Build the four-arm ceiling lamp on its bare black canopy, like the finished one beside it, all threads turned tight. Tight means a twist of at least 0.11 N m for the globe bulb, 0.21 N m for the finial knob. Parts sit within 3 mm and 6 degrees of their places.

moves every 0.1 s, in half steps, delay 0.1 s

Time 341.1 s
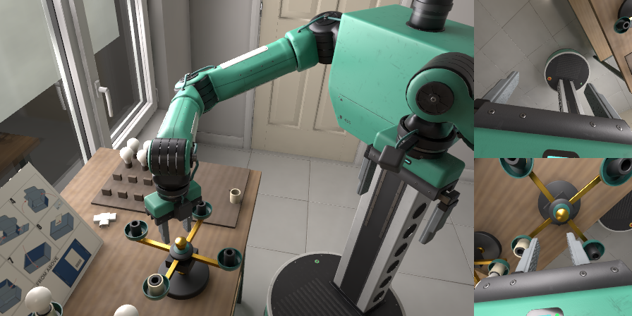C537 R473659389499600500575501566046e475618479 L565602352500600500444500583110e638572300

R547504611
R544510611
R543514610500498497500
R545518608
R546522610
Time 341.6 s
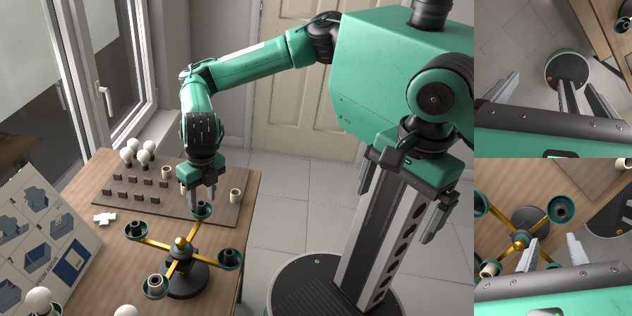C537 R485661417499600500574501567046e474623506 L565602352500600500444500583110e638572300

R545528608
R543532607
R544536604
R542540602
R541548598
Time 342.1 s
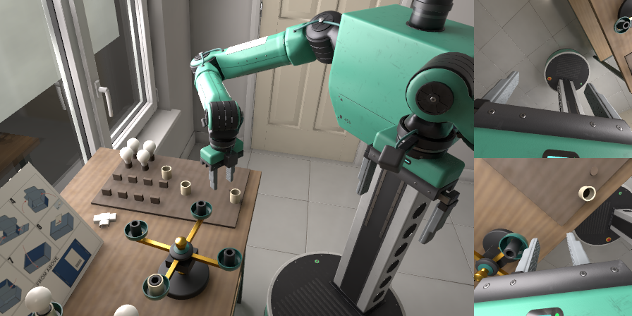C537 R496669444500600500574501567046e479624534 L565602352500600500444500583110e638572300

R538558593
R533570582
R528580565501498502500
R517578540
R508564519
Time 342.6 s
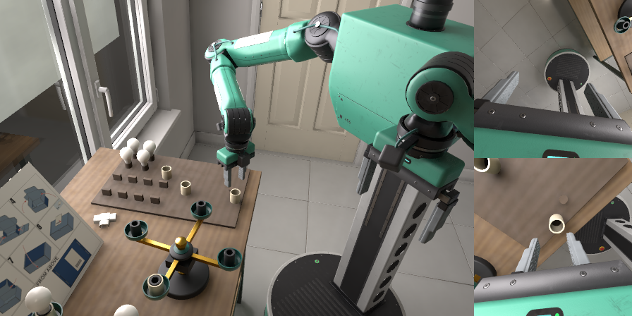C537 R504688465499600500574500568046e490622556 L565602352500600500444500583110e638572300

R502536506
hold
hold
R503498500
hold
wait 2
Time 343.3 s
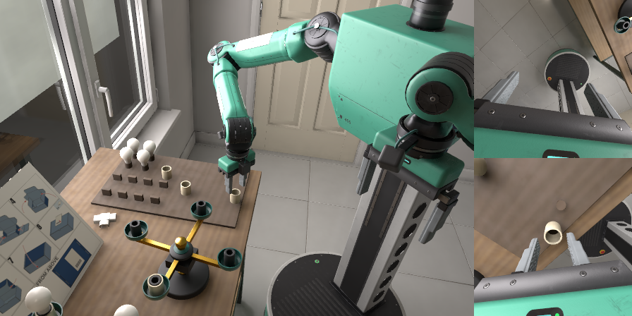C537 R504694466499600500574500567046e492624557 L565602352500600500444500583110e638572300

R502498499
hold
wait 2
R503512503
R503526503
R503532503e501508494
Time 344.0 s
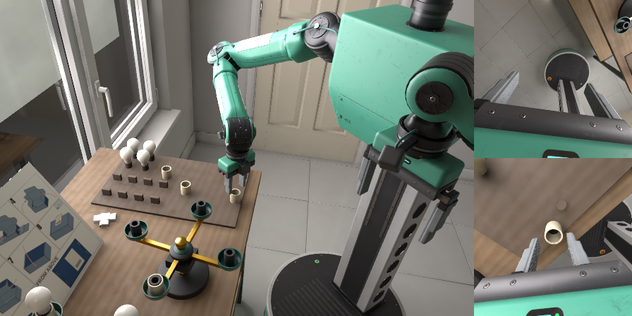C537 R504695466499600500574500567046e492625557 L565602352500600500444500583110e638572300

R501530502e498506494
R500520500500500500500
R502508499
R501502502
hold
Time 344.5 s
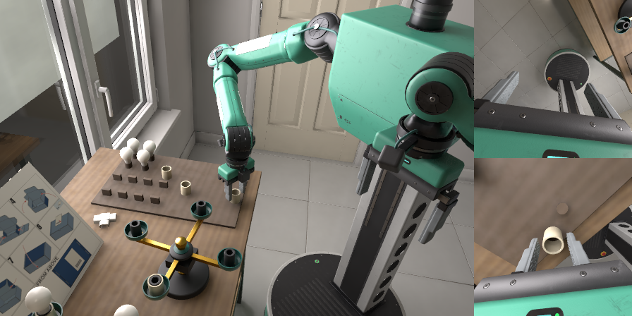C537 R504702466500600500574500567046e492626556 L565602352500600500444500583110e638572300

R501498502500500500482
hold
hold
hold
R502486496
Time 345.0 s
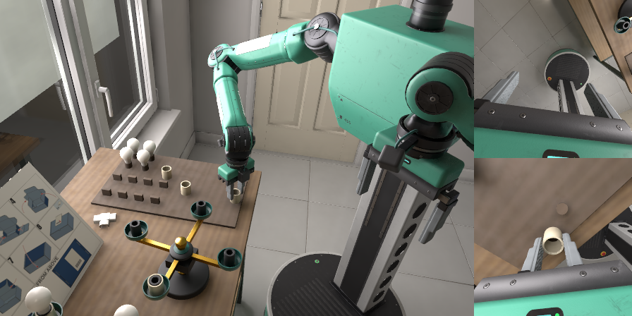C537 R504702466500600500574500567032e492626556 L565602352500600500444500583110e638572300

R501462489500500500494
R500442469
R501434445
R500434425
R500438415
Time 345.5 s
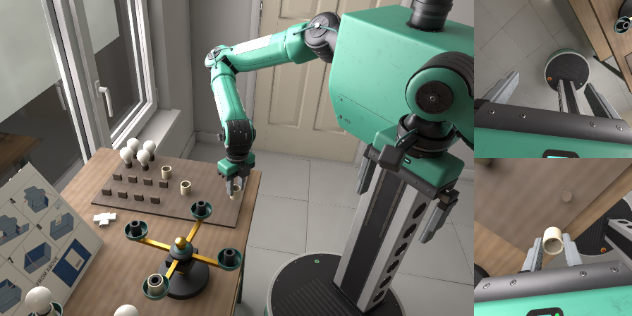C537 R504692460500600500574500567032e489627551 L565602352500600500444500583110e638572300

R499442410
R499446410e469514399
R501450409e472508396
R499452408e476504395
R500454405
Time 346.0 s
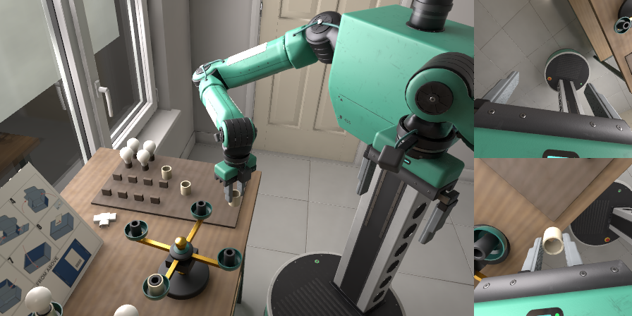C537 R504677436500600501574500568032e481632526 L565602352500600500444500583110e638572300

R498456403
R500458405
R500460405
R498464403
R498466403
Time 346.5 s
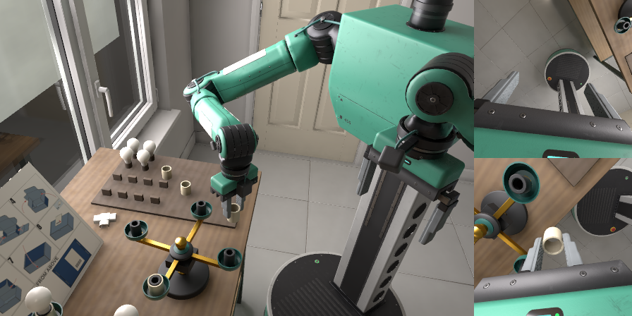C537 R503665410500600501574500568032e478631498 L565602352500600500444500583110e638572300

R498472406497498500500
R499482413
R500498433
R500514462
R499518486
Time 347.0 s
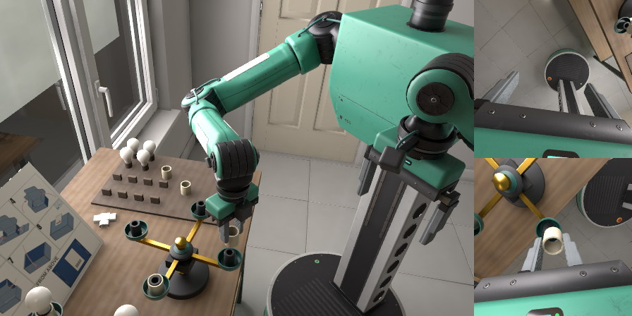C537 R503660387500600501573499568032e480628475 L565603351500600500444500583110e638572300

R500510500
hold
hold
hold
hold
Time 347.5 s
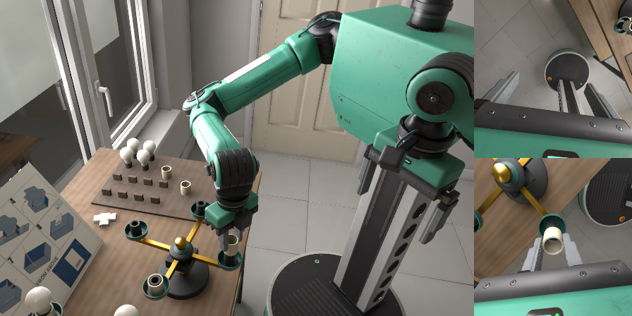C537 R503663384500600500573500568032e481628474 L565602352500600500444500583110e638572300

hold
hold
R499498506
hold
hold
hold
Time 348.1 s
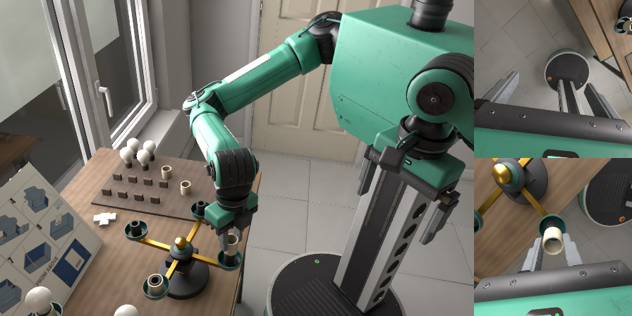C537 R503663385500600500573500568032e481628474 L565602352500600500444500583110e638572300

R500502503
R498508501
R500512503
R500518503
R501536504
R501552504
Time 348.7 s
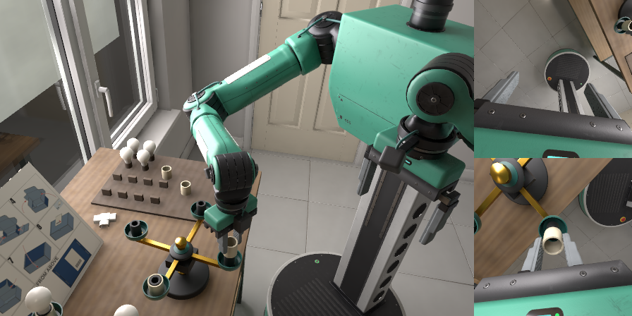C537 R502665384500600500573500568032e481629474 L565602352500600500444500583110e638572300

R501542504
R501522504
R501506502
hold
hold
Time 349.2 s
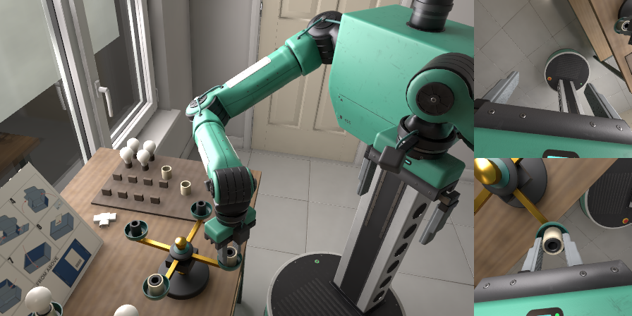C537 R502674385500600500573500568032e483633476 L565602352500600500444500583110e638572300

hold
R500500503500500500510
hold
hold
hold
R499482506
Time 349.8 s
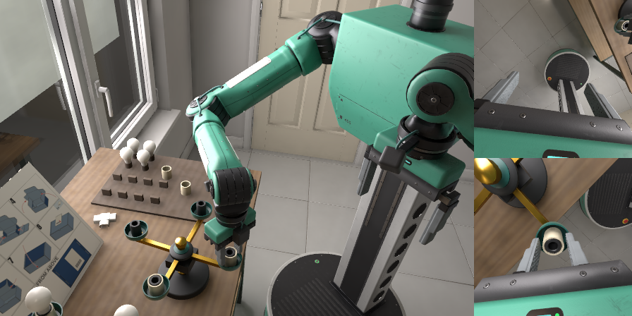C537 R502674385500600500573500568042e483633476 L565602352500600500444500583110e638572300

R499456511
R489440527
R479440553
R468452578500500500504
R461468594
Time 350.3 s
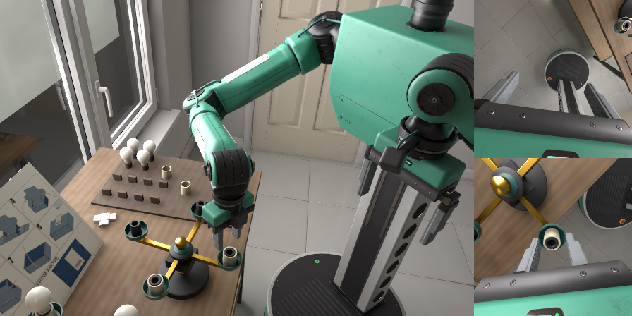C537 R500664390500600500573500568042e480629480 L565603351500600500444500583110e638572300

R457486602
R455498604
R457506602
R457512602
R457518599
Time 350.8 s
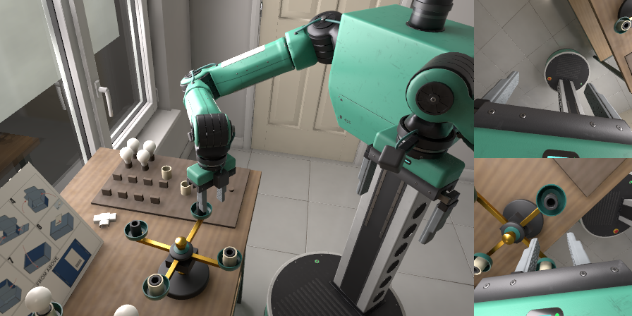C537 R489661416500600500573500568046e475626506 L565602352500600500444500583110e638572300

R459524601
R457528599
R459532598
R460536597501500502500
R461538594e525472588
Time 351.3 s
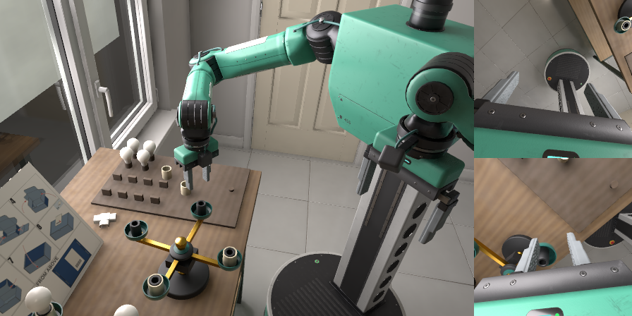C537 R477668441500600500573500568046e479623535 L565602352500600500444500583110e638572300

R461544591e527470581
R463550590
R466558585
R468568578
R476570559
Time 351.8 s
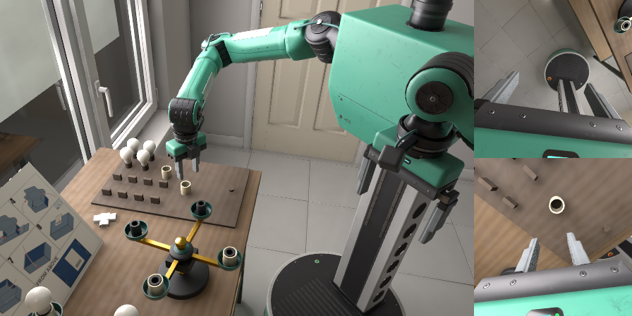C537 R467681465500600500573500568046e487616556 L565602352500600500444500583110e638572300

R488564533
R496544511
R500520503
hold
hold
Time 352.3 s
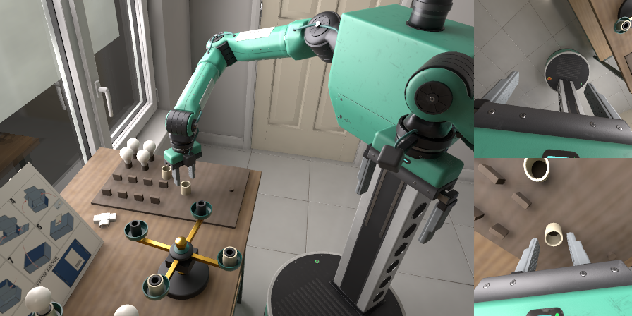C537 R463695473500600500573500568046e490617560 L565602352500600500444500583110e638572300

hold
hold
hold
R503496497
hold
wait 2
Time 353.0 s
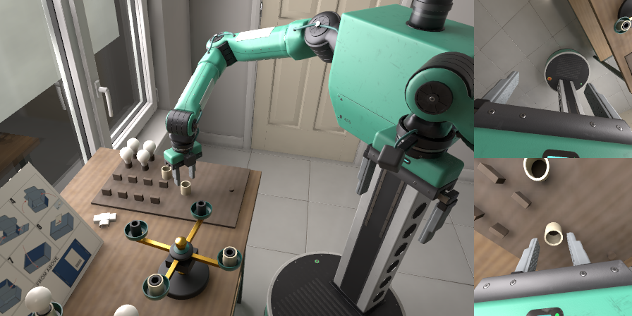C537 R463695473500600500573500568046e490617560 L565602352500600500444500583110e638572300

R503512500
R504524499
R504530499
R504528499
R503520500
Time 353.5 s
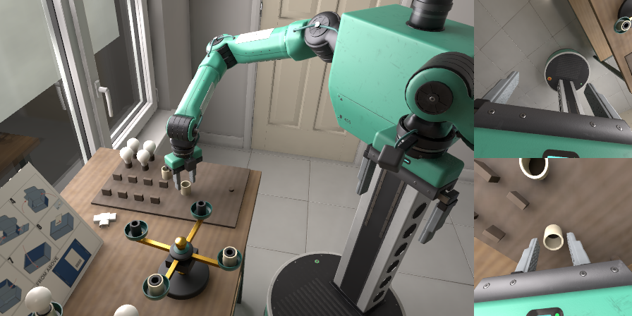C537 R464700473500600500573500568046e490619559 L565602352500600500444500583110e638572300

R501510502
hold
hold
R503498500500498500481
hold
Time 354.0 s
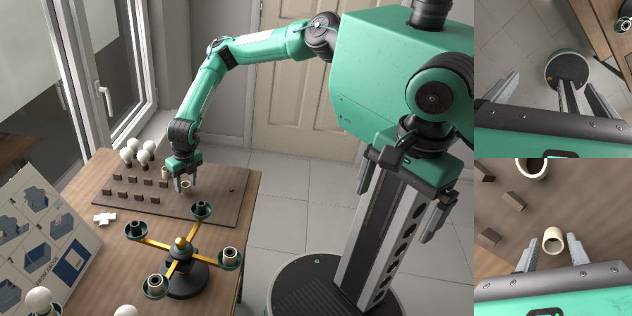C537 R464702473500600500573500568046e491620559 L565602352500600500444500583110e638572300

hold
hold
R502492499
R498470491500502500494
R495446481
R489432458
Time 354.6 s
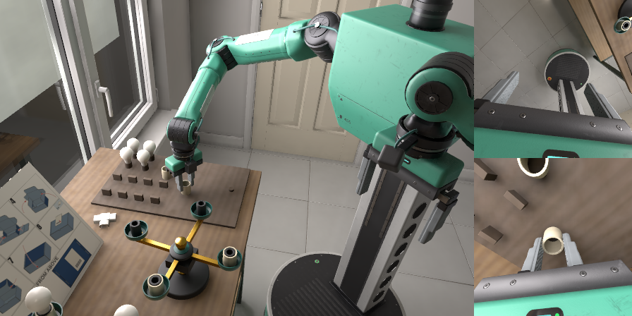C537 R464700472500600500573500568032e490620559 L565602352500600500444500583110e638572300

R484428436
R478430420e461506434
R474436415
R475440412
R476442411
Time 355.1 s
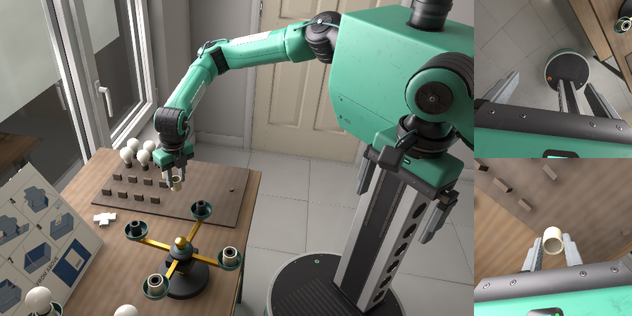C537 R458682455500600501573499568032e483620546 L565602352500600500444500583110e638572300

R475446409
R474450408
R474452408
R472454406
R474458405
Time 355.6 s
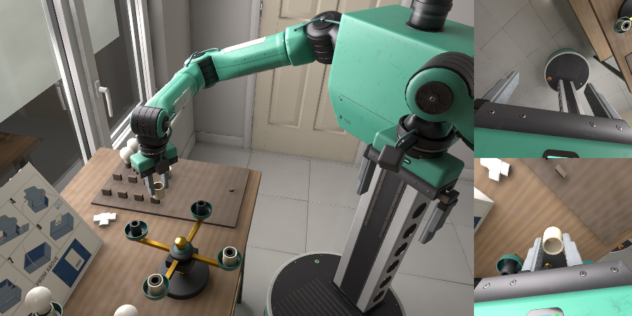C537 R451668431500600501573499568032e475621522 L565602352500600500444500583110e638572300

R474462405
R475472409498502501500
R477484421
R484504449
R493518475
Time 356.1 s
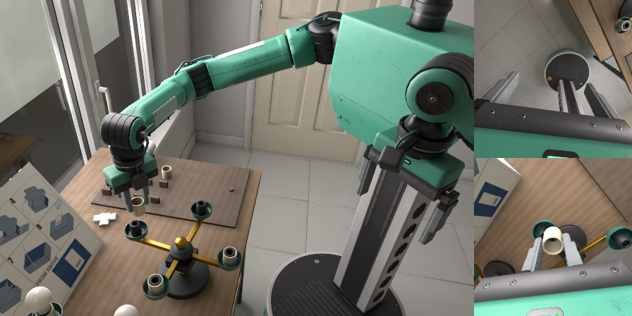C537 R444660407501600501574499568032e472617496 L565602352500600500444500583110e638572300

R498518494
hold
hold
hold
hold
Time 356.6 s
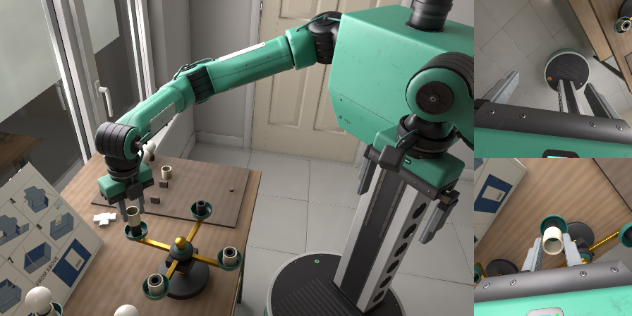C537 R443663403500600500574500568032e472618492 L565602352500600500444500583110e638572300

hold
hold
R501498504
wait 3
R503502503
R505506503
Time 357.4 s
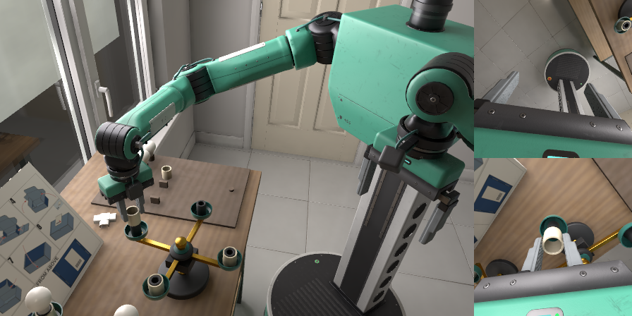C537 R443663403500600500574500568032e472618492 L565602352500600500444500583110e638572300

R505510503
R503516503
R500536503
R501552502
R503544503
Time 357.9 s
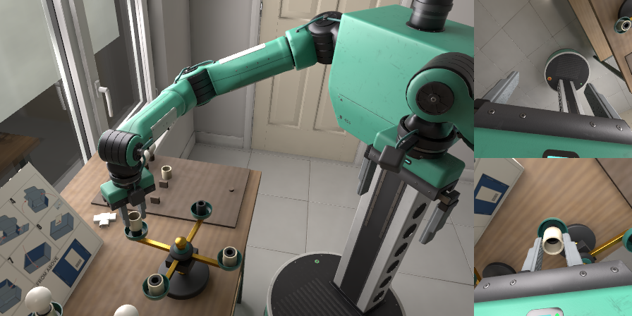C537 R443669404500600500574500568032e473620493 L565602352500600500444500583110e638572300

R503522503
R501504502
hold
hold
hold
R501498502500500500510
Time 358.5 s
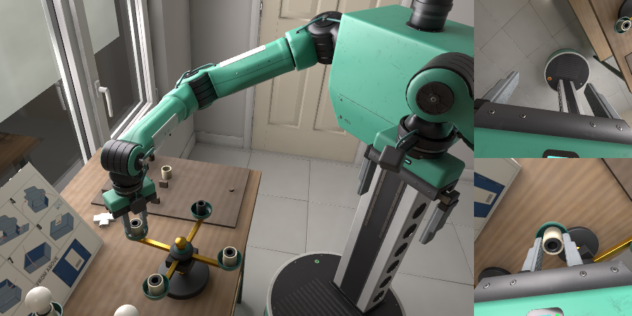C537 R443674403500600500574500568032e474622493 L565602352500600500444500583110e638572300

hold
hold
hold
R501486504
R501464504
R501456520
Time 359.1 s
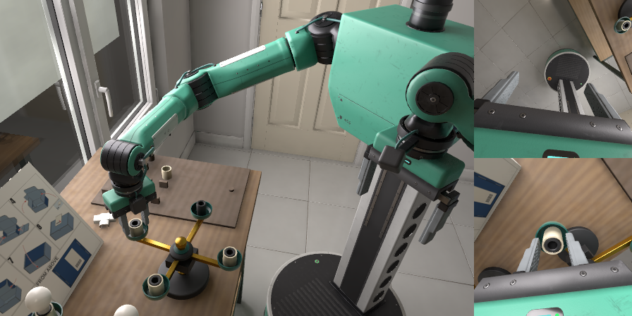C537 R443673404500600501574499568042e474622493 L565602352500600500444500583110e638572300

R502464547
R504482577500500500504
R504496600
R503504611
R503510614
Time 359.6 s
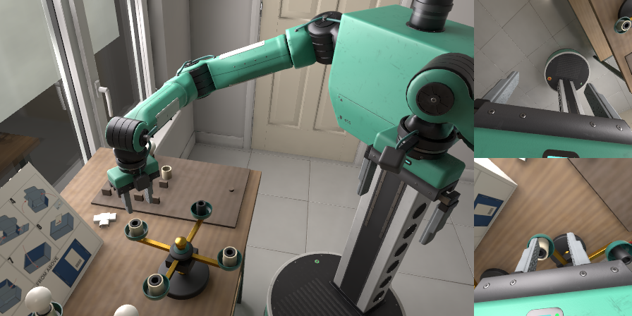C537 R444667418500600500574500568046e472620507 L565602352500600500444500583110e638572300

R503514614500502500500
R504520613
R505522610
R505524610
R503526611
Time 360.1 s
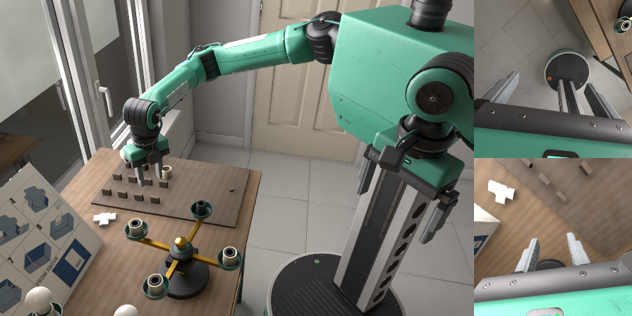C537 R444671447500600500574500567046e478619536 L565602352500600500444500583110e638572300

R503528611
R503532608
R504536606501502502500
R504544600
R505550594
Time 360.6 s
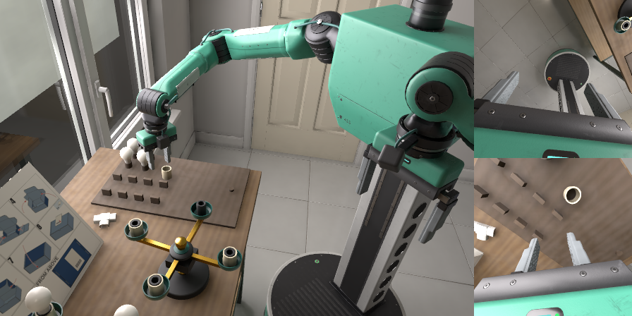C537 R445680476500600500575500567046e487613559 L565602352500600500444500583110e638572300

R504554574
R503554544
R502540519
R501518504
R503502500
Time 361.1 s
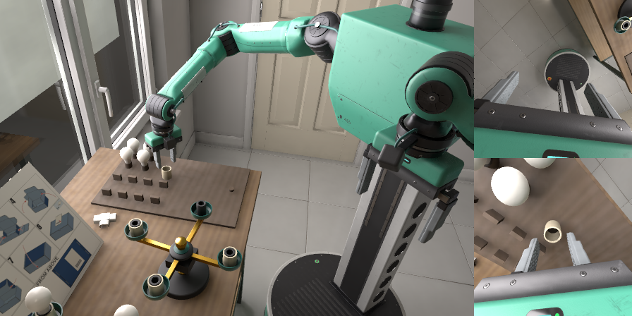C537 R445694492500600500575500566046e493610567 L565602352500600500444500583110e638572300

hold
hold
hold
hold
R500498497
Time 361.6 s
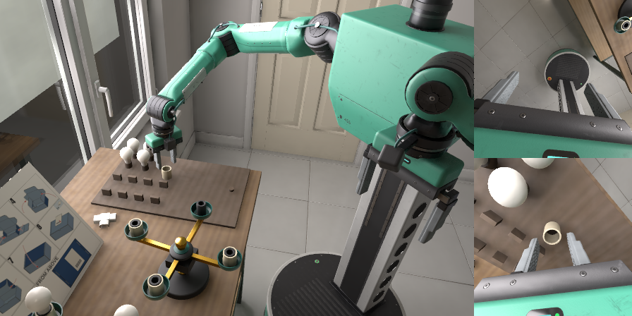C537 R445694492500600500575500566046e493610567 L565602352500600500444500583110e638572300

hold
hold
hold
R501510502
R501522502
R501530502
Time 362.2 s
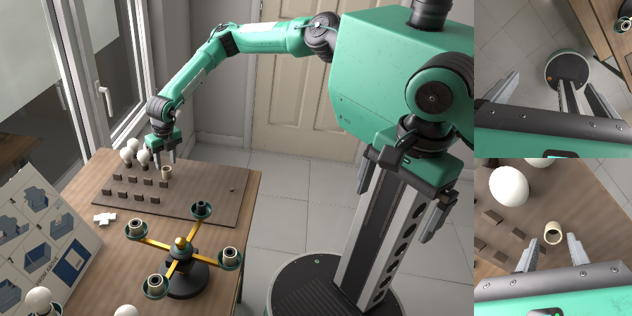C537 R445695492499600500575500566046e493611567 L565602352500600500444500583110e638572300

R501528502
R503520500
R503510500
R503502500
hold
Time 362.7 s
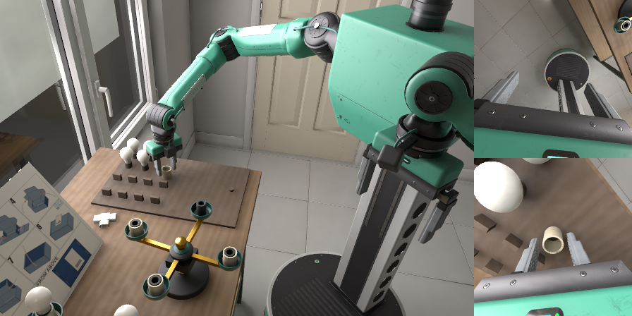C537 R445702492500600500575500566046e493614566 L565602352500600500444500583110e638572300

R503498500500500500481
hold
hold
R500496500
R502492499
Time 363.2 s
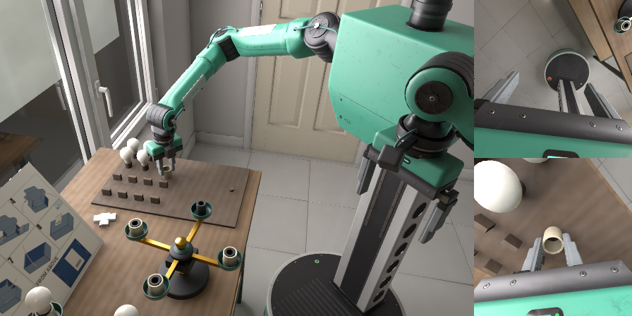C537 R445702492500600500575500566032e493614565 L565602352500600500444500583110e638572300

R505470491500500500494e494486499
R514446479
R526428456
R539426434
R546430421
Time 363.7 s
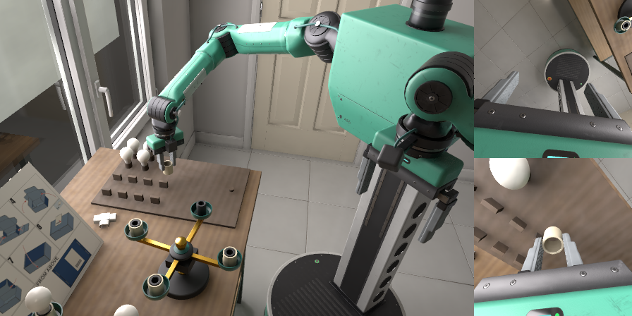C537 R448690485499600500575500566032e492611565 L565602352500600500444500583110e638572300

R548436417
R548440414
R550444413499498498500
R552446411
R552450411
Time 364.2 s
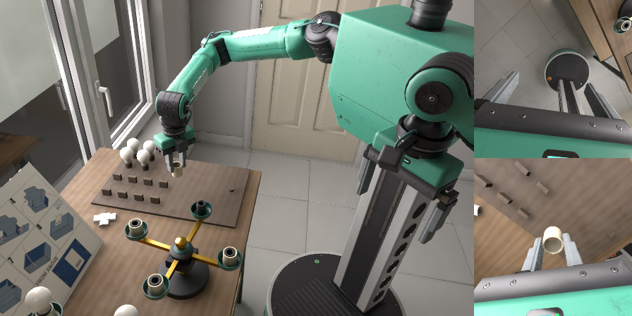C537 R461674463500600500574500567032e486615555 L565602352500600500444500583110e638572300

R552452409e465518420
R552454409
R553458407
R553464407
R552472411
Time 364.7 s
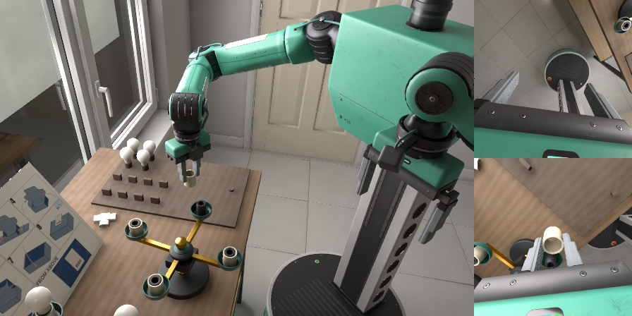C537 R474662439499600500574500567032e478620534 L565602352500600500444500583110e638572300

R546484421
R533502445
R518518472
R508516494
hold
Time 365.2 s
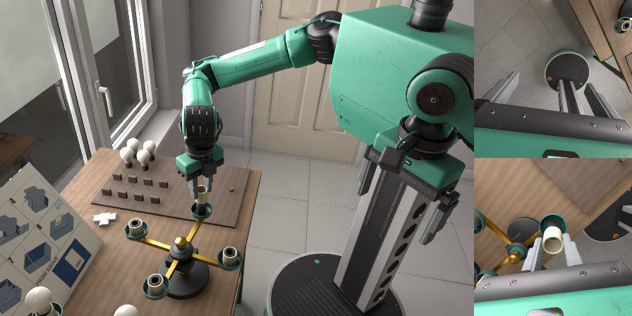C537 R482662423499600501574500567032e475624515 L565602352500600500444500583110e638572300

hold
hold
hold
hold
hold
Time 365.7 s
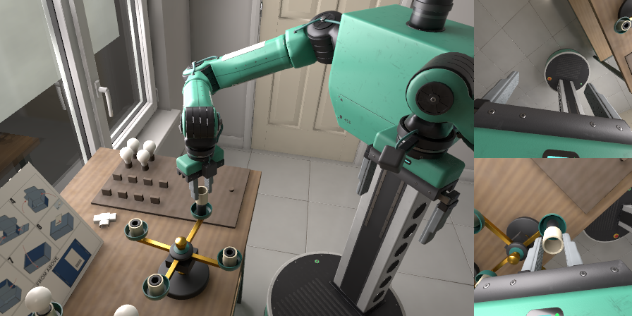C537 R482662424499600500574500567032e475625515 L565602352500600500444500583110e638572300

R500500503
hold
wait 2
R500504503
R500508503
R500512503
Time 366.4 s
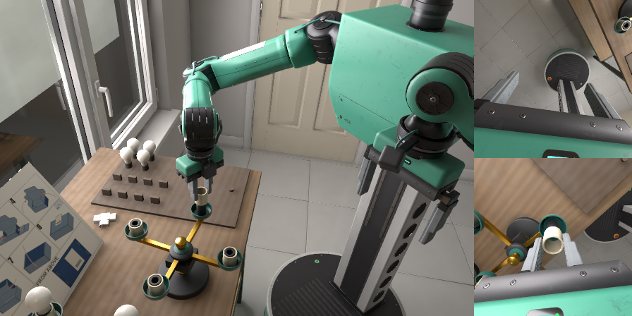C537 R482663424499600500574500567032e475625516 L565602352500600500444500583110e638572300

R500518503
R501536504
R503552503
R503544503
R501522502
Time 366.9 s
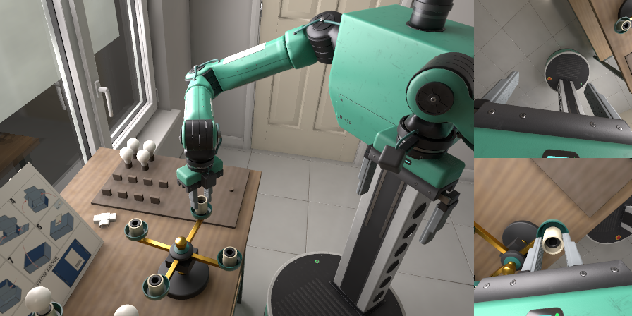C537 R482672424500600500574500567032e477628517 L565602352500600500444500583110e638572300

hold
R503500503
hold
hold
R500500503500500500510
hold
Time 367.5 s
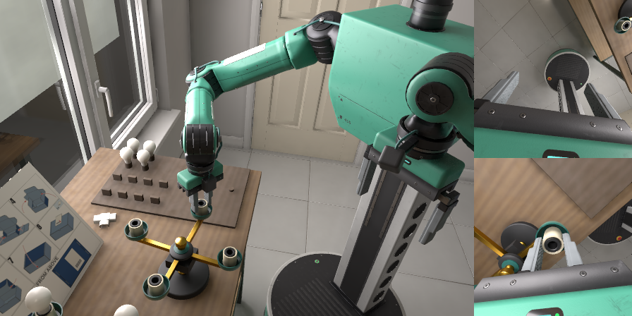C537 R482674424499600500574500567034e478629517 L565602352500600500444500583110e638572300

hold
hold
R501486504500498500500
R499464506500496500500
R485450520500490500500
R469450544500478500500
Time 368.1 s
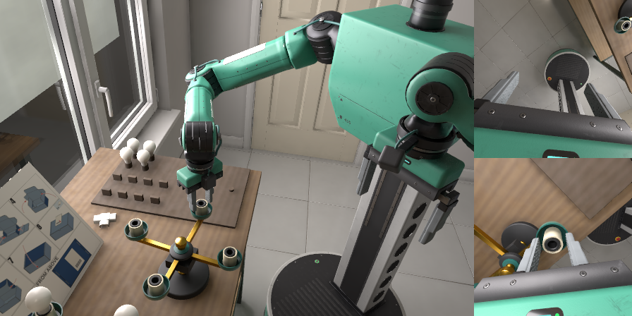C537 R482671424499600500573500568042e477628517 L565602352500600500444500583110e638572300

R454460566500466500514
R444476580499458498500
R437488585499454498500
R436498586500454500500
R437504587500454503500
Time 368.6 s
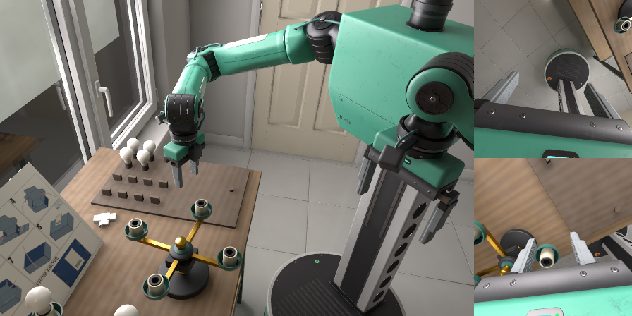C537 R469663441500600500549500587056e477618534 L565602352500600500444500583110e638572300

R437508587498454501500
R439510586500454500500
R437512585501454502500
R437516585501454502500e519470549
R437518585500454500500
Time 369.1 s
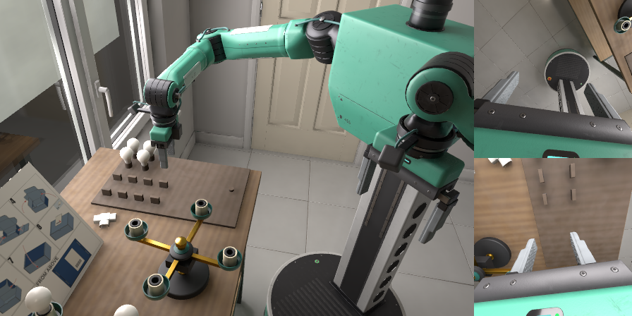C537 R452665463500600500509500600056e483610552 L565602352500600500444500583110e638572300

R439520583500454500500
R439524583498454501500
R440526585500454503500
R442528584501456502500
R445532578501458502500
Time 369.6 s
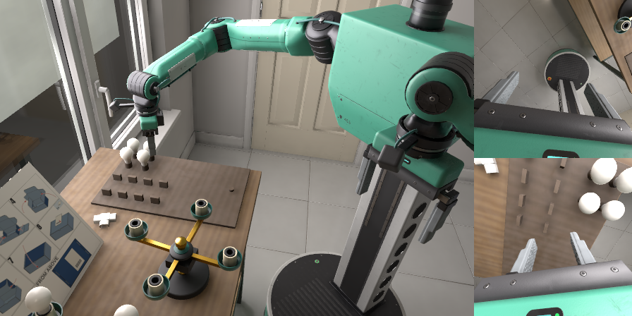C537 R435672485500600499468501595056e488604563 L565602352500600500444500583110e638572300

R446538573501460502500
R459542557501468502500
R478540533500480500500
R493530514
hold
